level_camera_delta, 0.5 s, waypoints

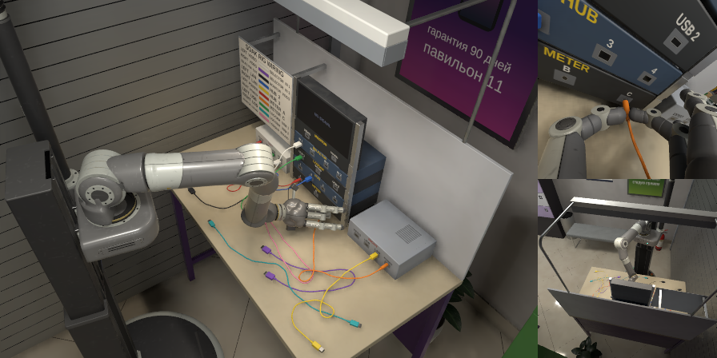R 203 1293 1191, 91 30 27, 39 -50 -77, 3, tips 0 -14 157, 30 94 176, 0 12 161, -30 95 177. Camera 1338, 0 69 73, 100 0 0

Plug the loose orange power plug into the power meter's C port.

R504500504500500500497t500508497i500500500m500483490r500500500
